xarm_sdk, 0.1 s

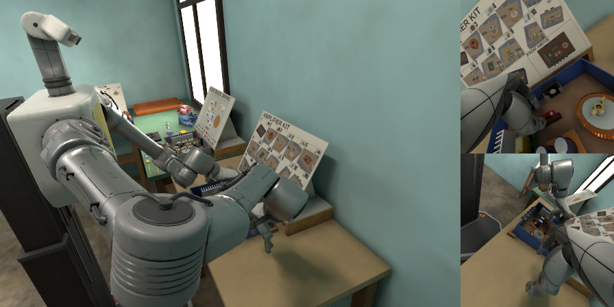R 466 -338 123, 0 0 -100, 1 100 0, 41, tips 12 11 134, 17 90 135, 7 47 80, -11 44 71. L 508 -52 72, 6 1 -100, -100 -6 -6, 11, tips 15 -30 134, 17 -68 135, 7 -48 73, -11 -46 66. Base. Camera 214 -849 684, 31 84 -44, 92 -38 -8
right.set_servo_cartesian([466.2, -338.4, 123.4, -179.9, -0.1, 179.6])
right.set_gripper_position(334)
right.move_thumb(12.2, 11.5, 133.9)
right.move_index(16.6, 90.0, 135.4)
right.move_middle(7.1, 46.8, 79.6)
right.move_ring(-10.7, 43.6, 71.1)
left.set_servo_cartesian([508.1, -51.6, 72.5, -176.3, 0.1, -86.6])
left.set_gripper_position(94)
left.move_thumb(15.2, -30.1, 133.7)
left.move_index(16.6, -68.0, 134.6)
left.move_middle(7.1, -47.5, 72.7)
left.move_ring(-10.8, -45.6, 65.7)
base.move(0.0, 0.0, 0.0)

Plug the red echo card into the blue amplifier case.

right.set_servo_cartesian([466.1, -338.6, 123.2, -179.9, 0.0, 179.6])
right.set_gripper_position(333)
right.move_thumb(12.6, 11.1, 134.0)
right.move_index(16.6, 90.2, 135.4)
right.move_middle(7.1, 46.5, 79.1)
right.move_ring(-10.6, 43.6, 71.2)
left.set_servo_cartesian([504.1, -30.2, 103.6, -176.9, 0.2, -91.1])
left.set_gripper_position(208)
left.move_thumb(13.2, -20.1, 134.7)
left.move_index(15.6, -79.0, 135.6)
left.move_middle(7.1, -48.5, 76.8)
left.move_ring(-10.8, -43.6, 69.7)
